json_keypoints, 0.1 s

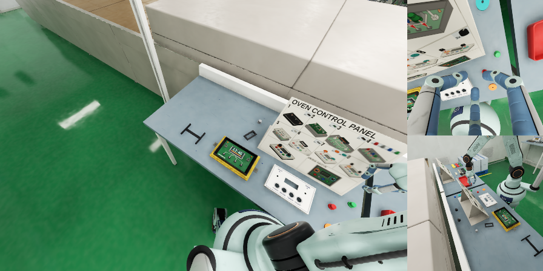R 216 -375 1020, 3 6 -100, -99 -17 -4, 32, tips 0 -24 146, 21 12 146, -21 12 146. Base. Camera 38 219 1536, 51 6 -86, 12 -99 0
{"arm": {"points": [212.5, -381.5, 1139.6, 242.1, -370.4, 1020.9, 190.4, -379.1, 1018.8], "thumb": [0.0, -24.5, 146.4], "index": [21.0, 12.0, 146.4], "middle": [-20.9, 11.8, 146.1]}, "base": [0.0, 0.0, 0.000]}

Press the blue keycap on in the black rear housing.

{"arm": {"points": [195.7, -442.9, 1146.1, 226.2, -433.1, 1027.5, 173.7, -439.4, 1025.3], "thumb": [0.0, -24.6, 146.1], "index": [21.4, 12.3, 146.4], "middle": [-21.1, 12.3, 146.2]}, "base": [-0.1, 0.1, 0.000]}
